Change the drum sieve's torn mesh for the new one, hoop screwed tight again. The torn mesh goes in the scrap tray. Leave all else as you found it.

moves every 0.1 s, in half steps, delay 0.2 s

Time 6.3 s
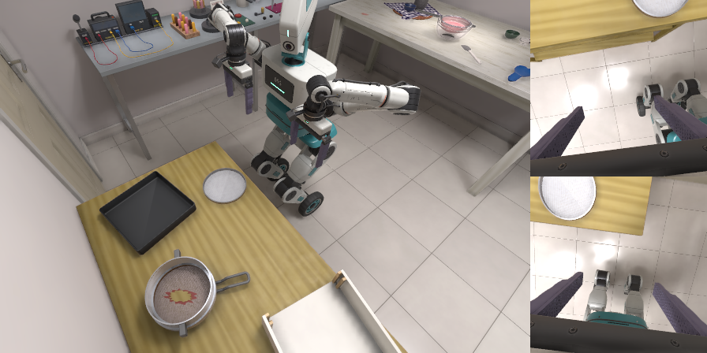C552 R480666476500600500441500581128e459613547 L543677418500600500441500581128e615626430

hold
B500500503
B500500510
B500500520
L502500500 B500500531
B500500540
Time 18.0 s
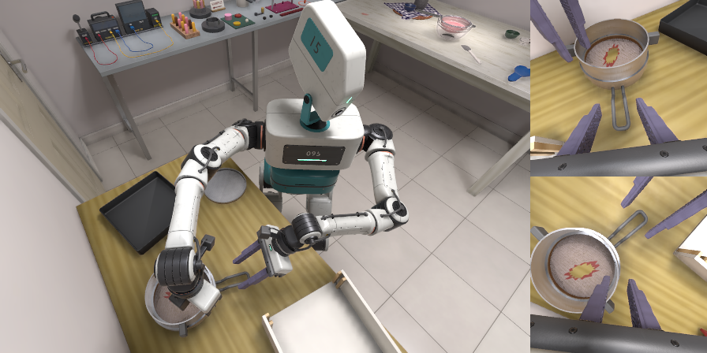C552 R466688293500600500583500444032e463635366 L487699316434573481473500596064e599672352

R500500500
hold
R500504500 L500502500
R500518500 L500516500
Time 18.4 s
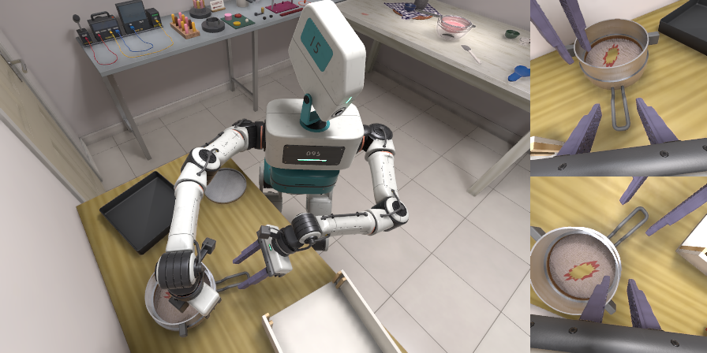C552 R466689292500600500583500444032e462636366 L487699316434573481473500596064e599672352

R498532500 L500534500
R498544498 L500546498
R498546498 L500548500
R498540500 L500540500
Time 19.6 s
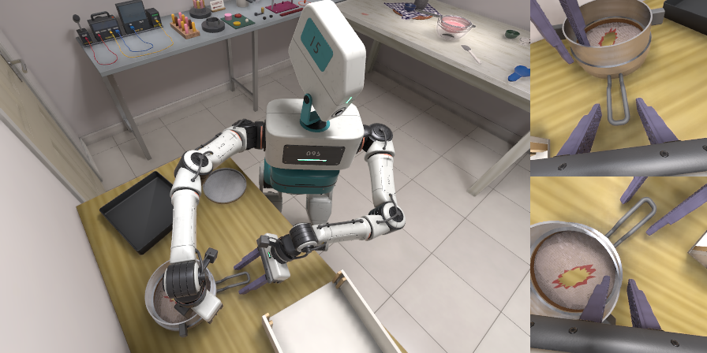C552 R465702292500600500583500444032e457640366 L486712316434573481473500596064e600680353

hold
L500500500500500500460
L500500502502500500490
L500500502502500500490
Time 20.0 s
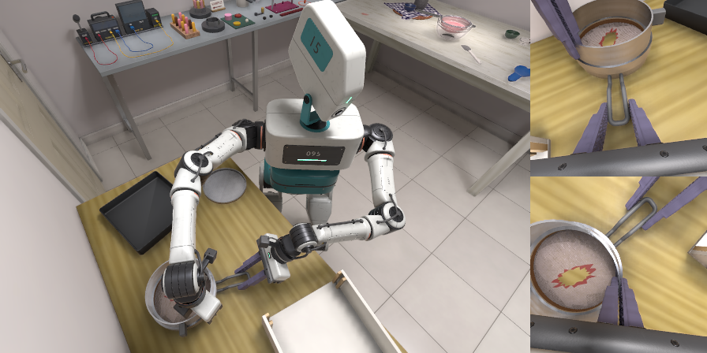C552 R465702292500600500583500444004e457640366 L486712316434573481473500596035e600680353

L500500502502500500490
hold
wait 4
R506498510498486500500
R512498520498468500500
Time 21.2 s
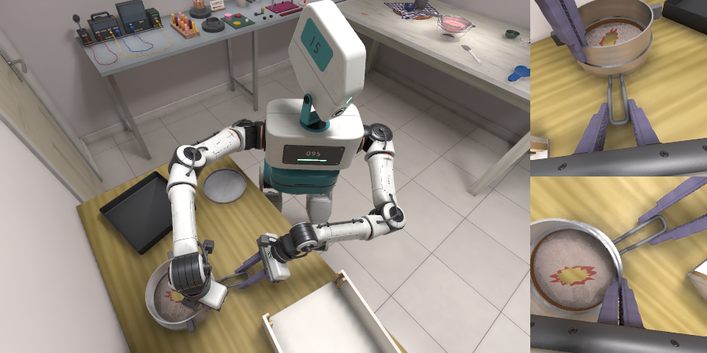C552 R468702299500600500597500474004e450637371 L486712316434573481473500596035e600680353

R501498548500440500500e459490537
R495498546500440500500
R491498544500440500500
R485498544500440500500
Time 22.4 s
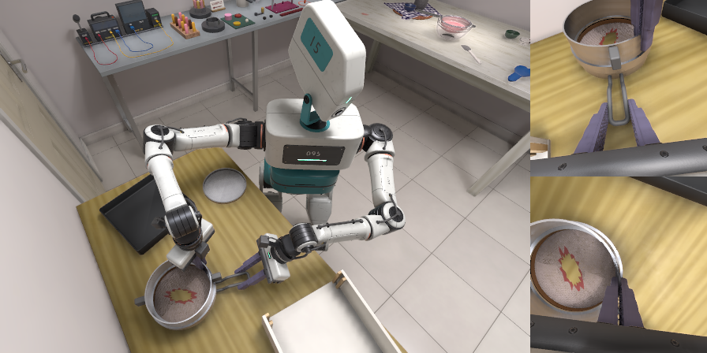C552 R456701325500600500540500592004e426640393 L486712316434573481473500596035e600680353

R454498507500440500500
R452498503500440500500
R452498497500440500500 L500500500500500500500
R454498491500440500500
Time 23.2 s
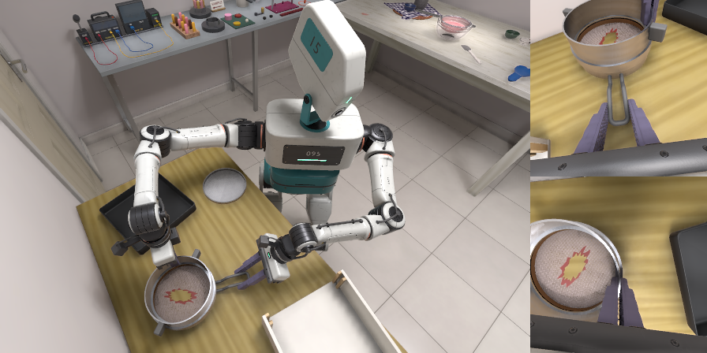C552 R435701323500600500444500583004e422645397 L486712316434573481473500596035e599680353

R467498467500440500500
R471498465500442500500
R479496470500452500500
R488494478500464500500
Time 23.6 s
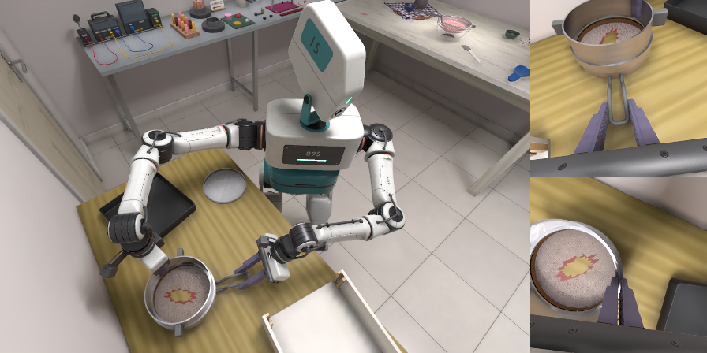C552 R428701316500600500413500550004e425645391 L486712316434573481472500596035e599680353

R494490488498480500500
R498488496
R500486498
R502486500
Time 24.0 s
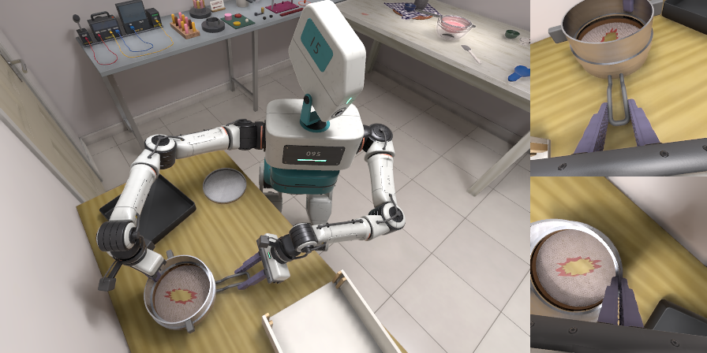C552 R427699314500600500408500539004e428645388 L486712316434573481473500596035e600680353

hold
hold
hold
R500474500 L502500500502500500518
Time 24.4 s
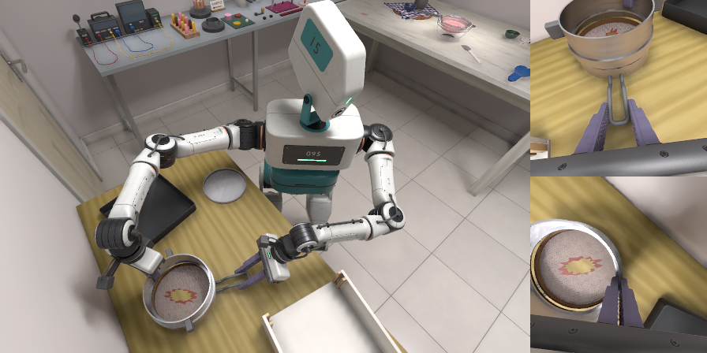C552 R427697314500600500408500539004e428644388 L486712316434573481473500596035e600680353

R500450500
R502440500
R500448500e520472492
R500468500 L500500500500500500500
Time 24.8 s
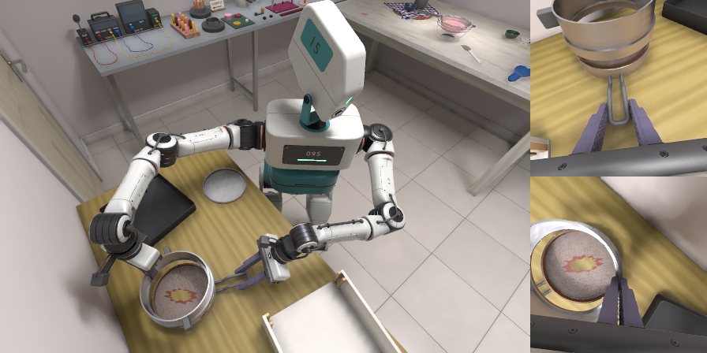C552 R427689314500600500408500539004e430641386 L487712316434573482473500596053e600680353

L498496502
R500498500 L498474500
L500448500
R502498500500500498500 L502422500e496448496
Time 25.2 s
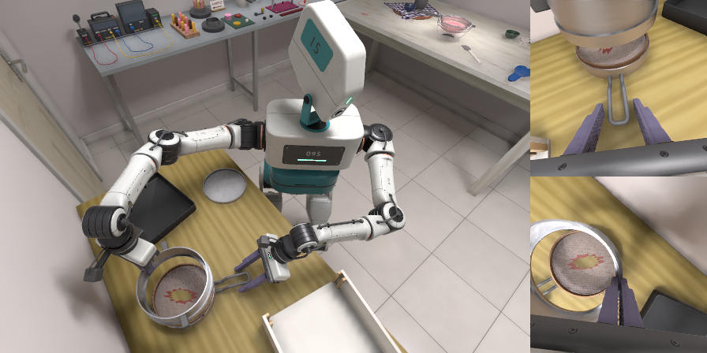C552 R427685314500600500408500539004e432639386 L486710316434573482473500596053e599679353

L502406500e490438496
L514404498502498496500
L532414493506496494500
L566448483512490488500
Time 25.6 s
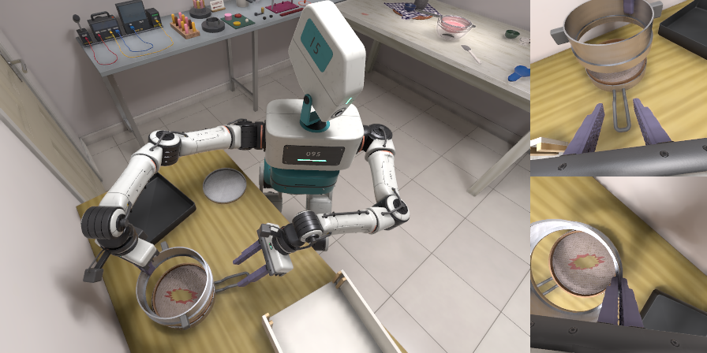C552 R427685314500600500408500539004e433639385 L488691316435574482472499596053e598667352

L593484474516486482471
L603502472518486480500
L605506472518484478500
L605506474516484478500e532476501
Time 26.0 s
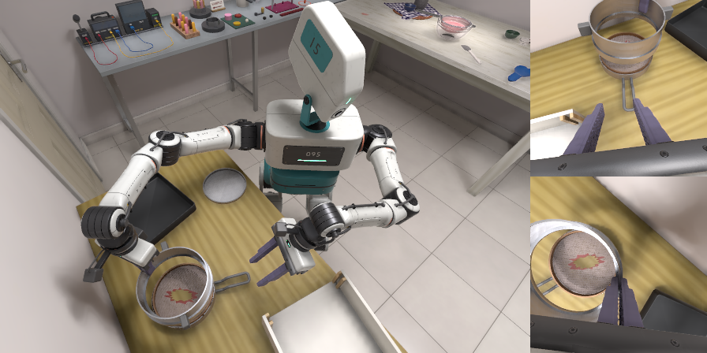C552 R427685314500600500408500539004e433639385 L506684311446583485463493593053e603660352

L607506474516484478500e532476503
L607508472516484478500e524478504
L605508472514482478500e522480504
L605506474512482476500
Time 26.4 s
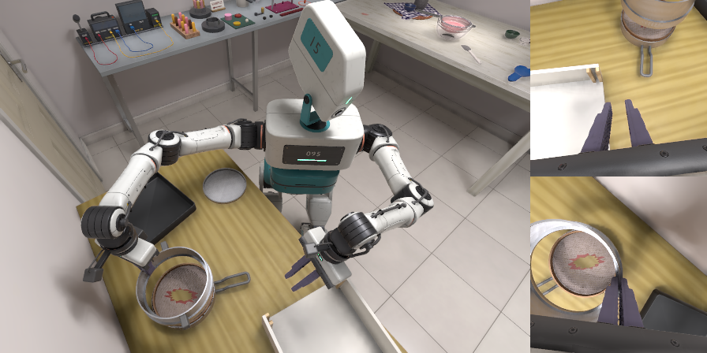C552 R427685314500600500408500539004e432639386 L533686304464593491449489585024e610655353

L607504474512482476500
L605504472512482476500
L605504472510482476500
L605504474510482476500
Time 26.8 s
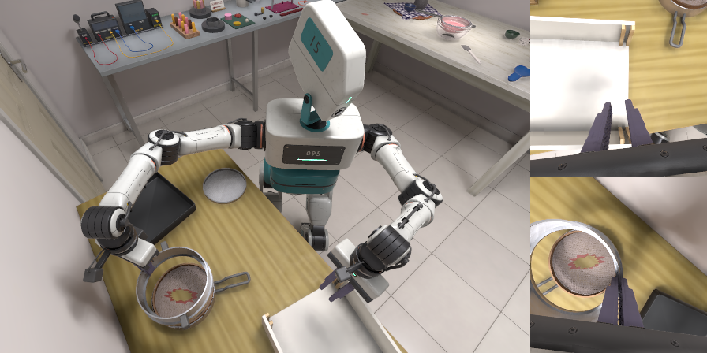C552 R427685314500600500408500539004e432639386 L554687299480598495437491577024e613651354

R500498500 L602504476508482478500
L582502480506484480500
L560502485504488484500
L530500491
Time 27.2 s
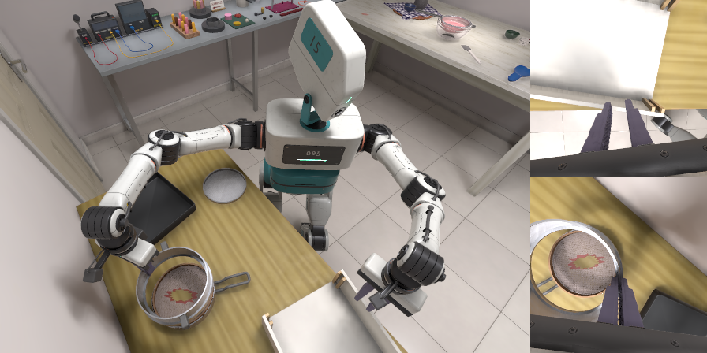C552 R427685314500600500408500539004e432639386 L577687294498600500426498567024e613648355

L510500496
hold
hold
hold
hold
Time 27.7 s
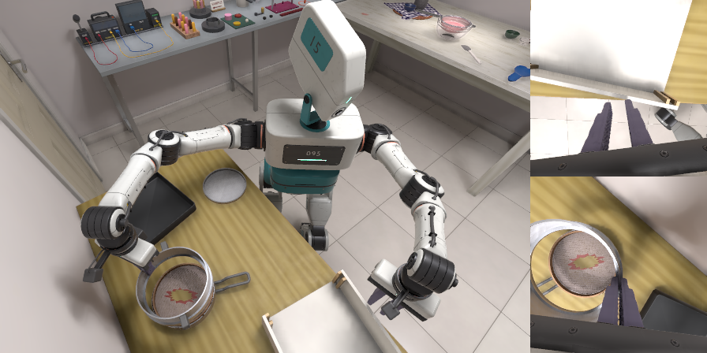C552 R427685314500600500408500539004e432639386 L579687293500600500425500566024e612647355

B500500498
B500500490
B500500480
R498500502 B500500469
B500500460
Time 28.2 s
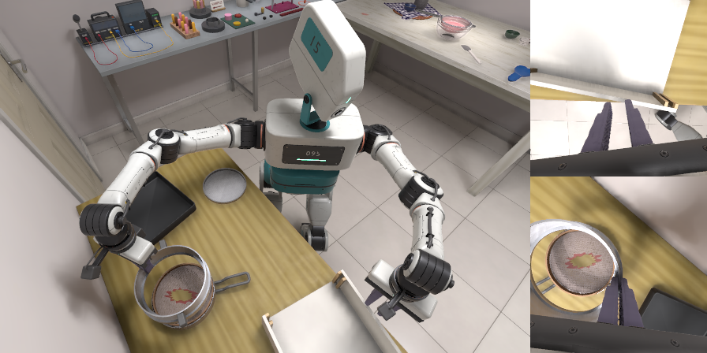C552 R423685317500600500409500541004e431638389 L575688292500600500427499568024e609647353

R498498502 L498500500 B500500451
B500500443
R498498502 B500500436
L498498502 B500500431
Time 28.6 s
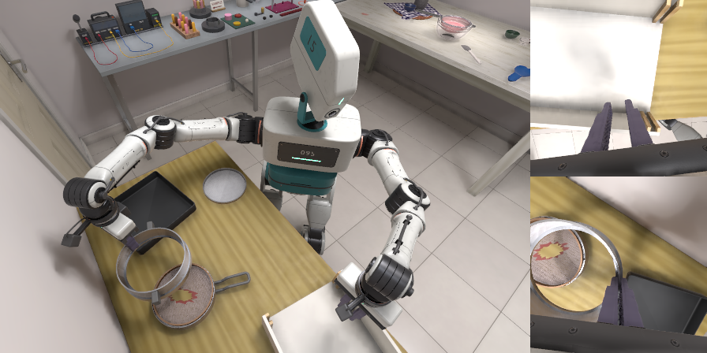C552 R403685341500600500418500557004e424639407 L548688289500600501440499580024e595647345

B500500427
B500500424
L498500500 B500500422
B500500422
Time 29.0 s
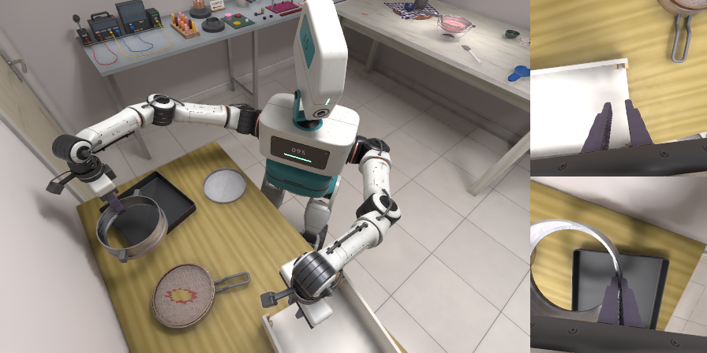C552 R385685372500600500430500572004e419639436 L517687293500600501457499590024e571647337

B500500424
B500500428
B500500432
B500500437
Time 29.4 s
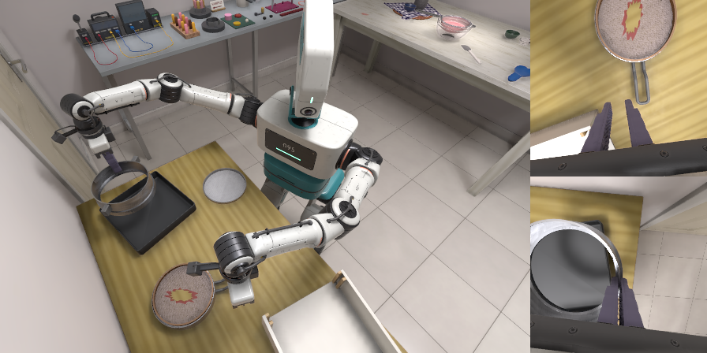C552 R372685417500600500451500587004e421639466 L479687306500600500482500598024e545647334

B500500444
L502500498 B500500453
R502498498 B500500462
L502500498 B500500471
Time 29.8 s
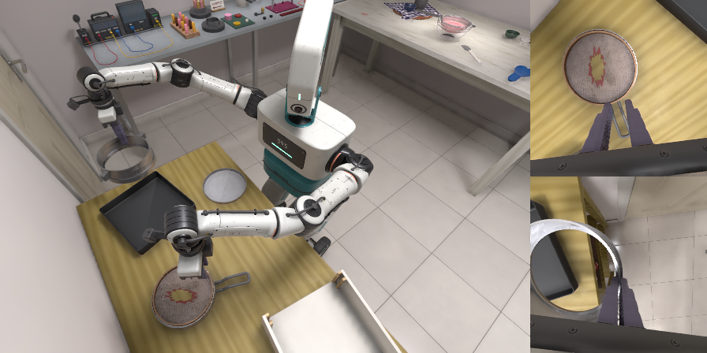C552 R370685446500600500466500594004e427639488 L457687319500600500498500600024e526647336

B500500481
R500498496 L502500498 B500500492
hold
hold
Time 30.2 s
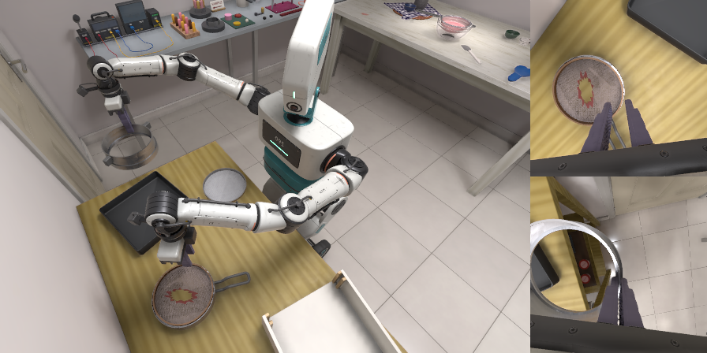C552 R371685454500600500471500596004e430639496 L452687323500600500503500600024e520647338

hold
R500500500
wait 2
L494524506500502500500
L488552512
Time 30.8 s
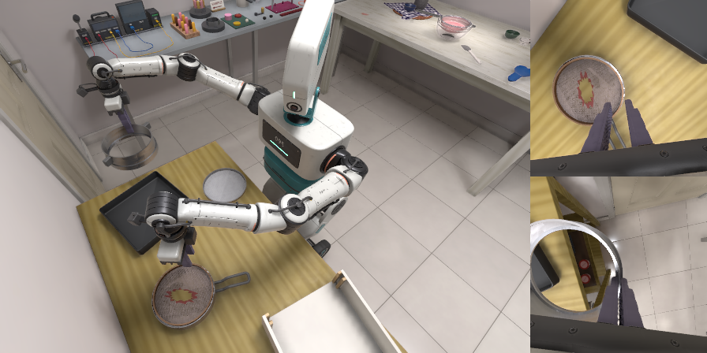C552 R371685453500600500471500596004e429639495 L452687323500600500503500600024e520648337

L486570514500504500500
L486574514
L492562510
L496540504
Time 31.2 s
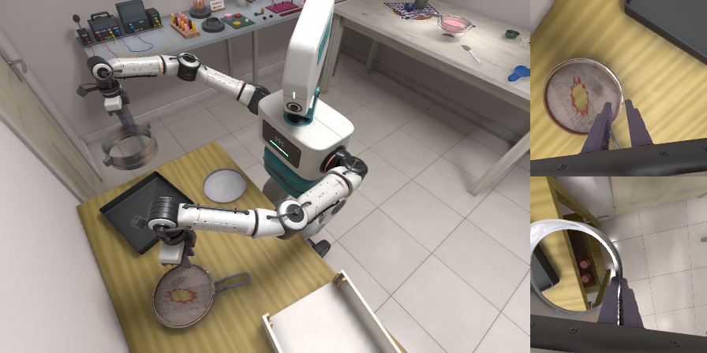C552 R371685454500600500471500596004e429639495 L449699326500600500505500600024e520656335

L500518500
hold
hold
L500500500500502500475
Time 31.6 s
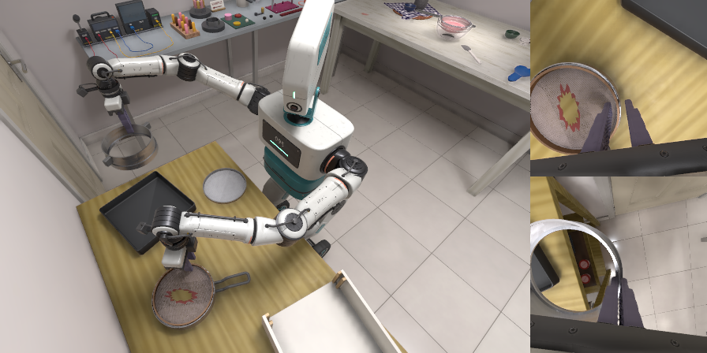C552 R371685454500600500471500596004e429639495 L449707326500600500505500600024e521659334

hold
hold
hold
hold
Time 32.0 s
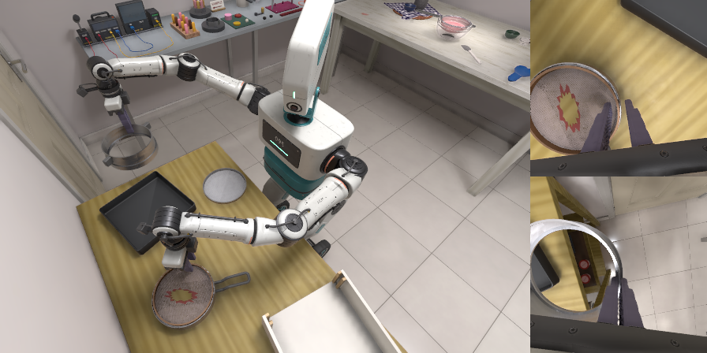C552 R371685454500600500471500596004e429639495 L449707326500600500506500600005e521659334

hold
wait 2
L500494498490498500500
L500488496480498502500
L500484494474500503500
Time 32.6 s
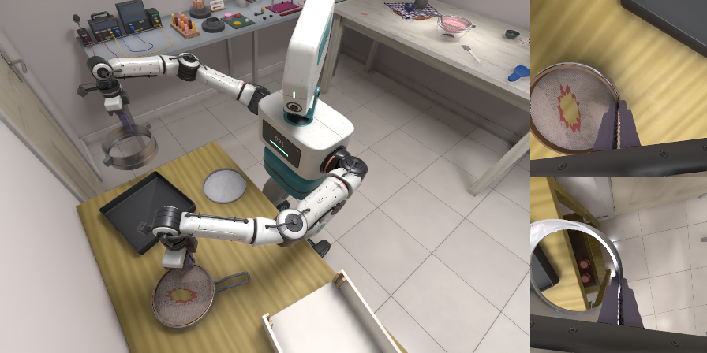C552 R371685453500600500471500596004e429639495 L449707326500600497506503600005e521659334

L500476494474502501500
L498450500478506500500e498464510
L492426512482512502500
L481440538490532500500
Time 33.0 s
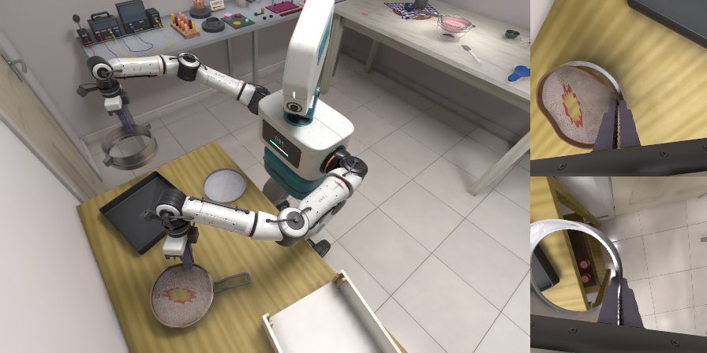C552 R370685453500600500471500596004e429639495 L448700325499598479507521597005e521655334

L469472559498550496500
L463494567504558496500
L463504569506560496500
L463508569506560498500
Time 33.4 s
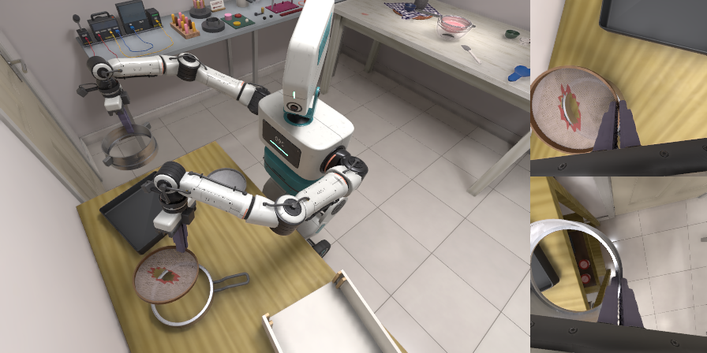C552 R370685454500600500471500596004e429639495 L442692336492597477539524589005e518650339

L463508571506560500500
L463508571504560502500e486502518
L463508569502560502500
L463508567502560504500
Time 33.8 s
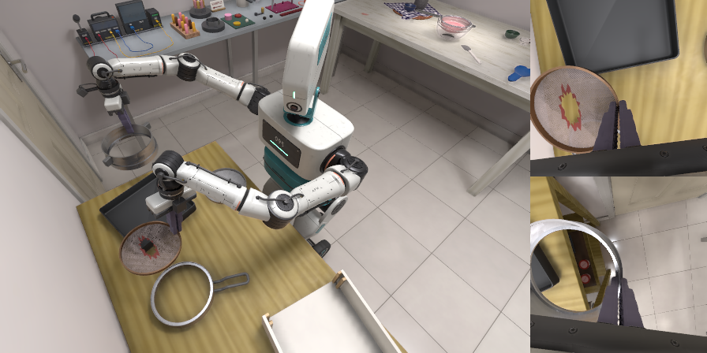C552 R371685454500600500471500596004e429639495 L434694352485598486575521563005e514651344

L463508567502560506500
L465508567500560506500
L465506567498558508500
L471504555496548508500
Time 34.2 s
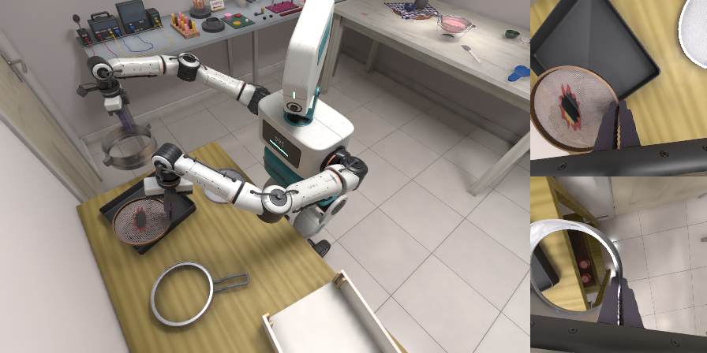C552 R371685453500600500471500596004e429639495 L426695367477597496595523522005e510653349

L479504538498534506500
L490502520500518504500
hold
L500500500
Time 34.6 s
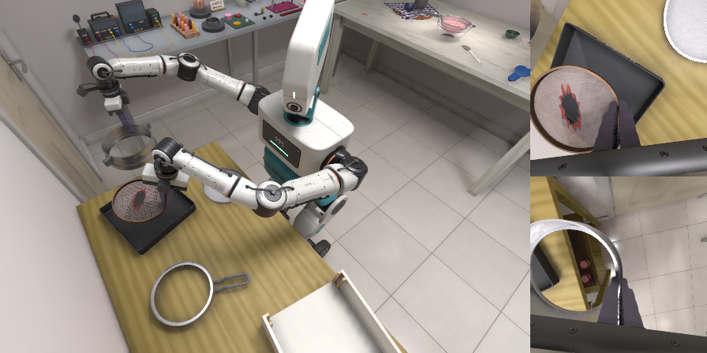C552 R370685454500600500471500596004e429639495 L421696376473596502596527496005e508655353

L500500500
L500504500
L500522502500500494500
L498544502498500486500
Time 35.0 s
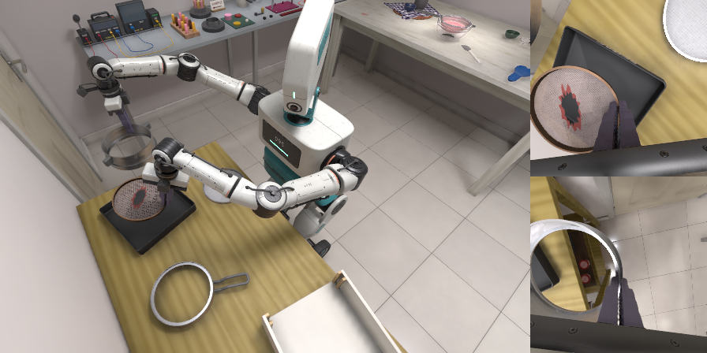C552 R371685454500600500471500596004e429639495 L421697376473596502596527496005e508655352

L496558504498500484500
L496560504498500486500
L500550502500500492500
L502532500500500496500
